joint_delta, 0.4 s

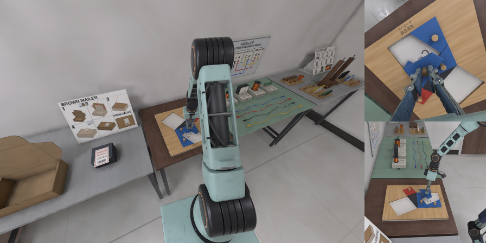R joints 8 42 -3 104 5 27 -7, 552 -92 90, 14 -2 -99, 12 99 0, 16. Torso joints 383. Base. Camera -3 114 752, 67 -18 -72, -26 -96 0

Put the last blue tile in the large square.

R582490521593499422431484
